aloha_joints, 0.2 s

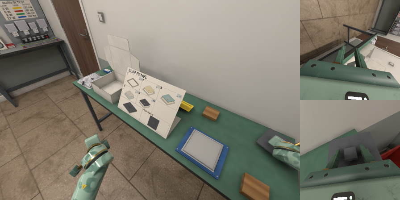R joints 23 58 -43 64 8 -51 -64, 473 -680 54, 50 -69 -52, -82 -58 -1, 60. L joints -8 0 -15 126 -11 -96 -16, 398 260 125, 60 45 -66, 53 40 75, 30. Torso joints 403. Base. Camera 129 3 646, 74 3 -67, 4 -100 0
[-0.147, -0.006, -0.268, 2.203, -0.185, -1.675, -0.272, 0.27, 0.403, 1.006, -0.744, 1.113, 0.134, -0.889, -1.122, 0.55, 0.403, 0.000, 0.000, 0.000]

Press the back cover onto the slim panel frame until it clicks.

[-0.148, -0.005, -0.269, 2.202, -0.186, -1.674, -0.272, 0.27, 0.411, 0.991, -0.748, 1.083, 0.115, -0.869, -1.122, 0.55, 0.403, 0.000, 0.000, 0.000]
